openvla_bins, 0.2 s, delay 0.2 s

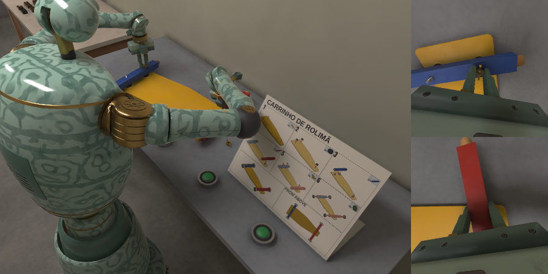R 101 -119 1327, 26 42 87, 81 39 -43, 37. L -295 -346 1538, -1 74 67, 87 -33 37, 16. Base. Camera 1648, 1 -74 -67

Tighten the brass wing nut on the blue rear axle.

128 128 128 128 128 128 0 128 128 128 128 191 185 0 128 128 128
